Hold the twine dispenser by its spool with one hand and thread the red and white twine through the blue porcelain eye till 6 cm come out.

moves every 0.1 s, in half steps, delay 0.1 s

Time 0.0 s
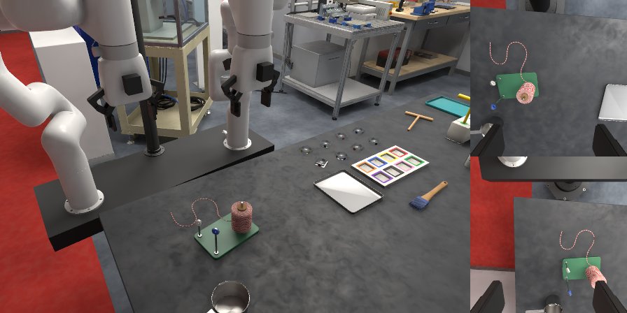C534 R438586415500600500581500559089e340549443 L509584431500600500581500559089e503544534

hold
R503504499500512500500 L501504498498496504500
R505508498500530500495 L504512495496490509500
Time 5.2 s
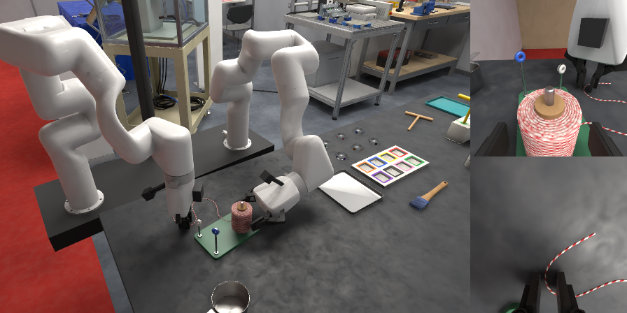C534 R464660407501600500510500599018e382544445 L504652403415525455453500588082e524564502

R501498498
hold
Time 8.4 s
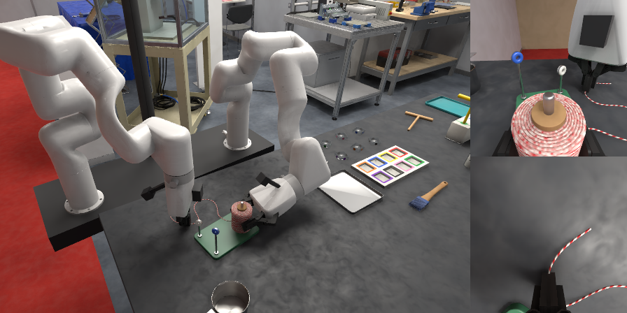C534 R464657407500600500511500599000e380544447 L503652403415525455453500588055e524564502

R501434498
R500436500
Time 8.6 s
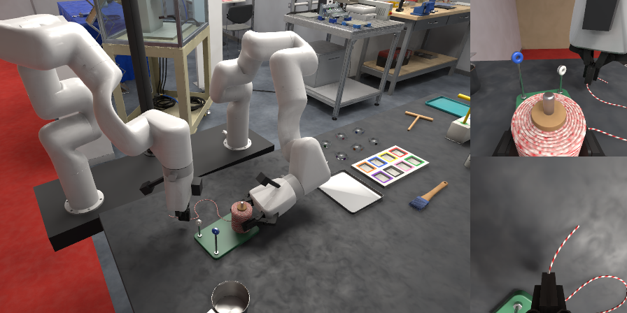C534 R464653407501600500511500599000e379543448 L503652403415525455453500588055e524564502

R501446498
R500462500
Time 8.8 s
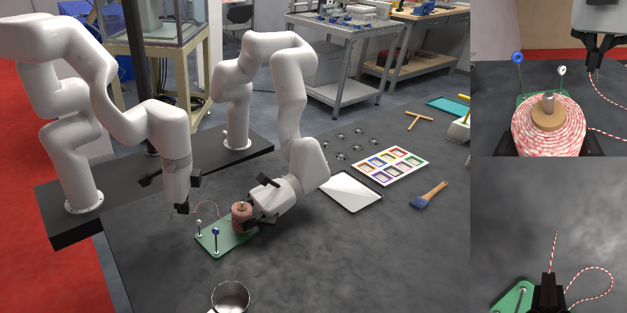C534 R464645407501600500511500599000e375543451 L503652403415525455453500588055e524564502

R498478499
hold
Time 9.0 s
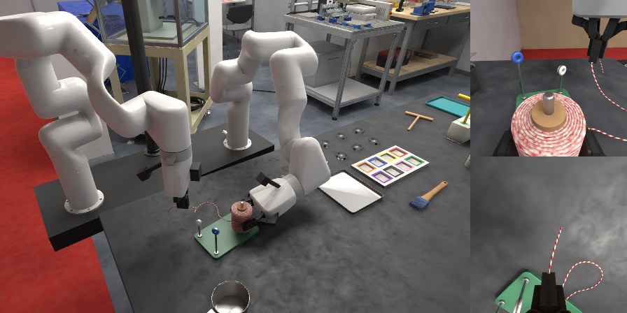C534 R464642407501600500511500599000e374543452 L503652403415525455453500588055e524564502

hold
hold
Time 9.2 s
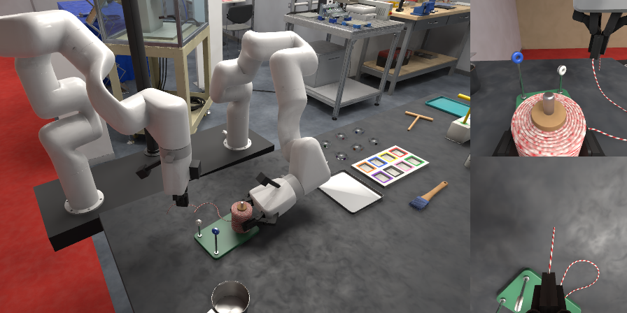C534 R464641407501600500511500599000e374543452 L503652403415525455453500588055e524564502

hold
hold
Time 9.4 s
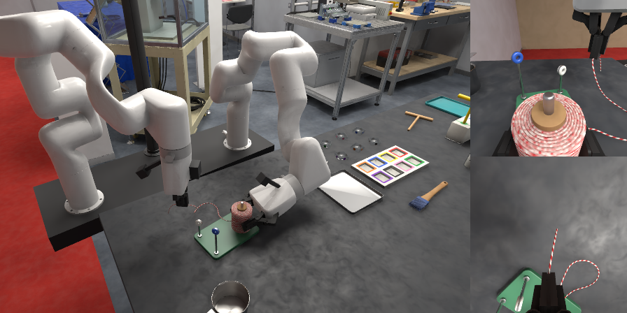C534 R464641407500600500511500599000e374543452 L503652403415525455453500588055e524564502

hold
hold
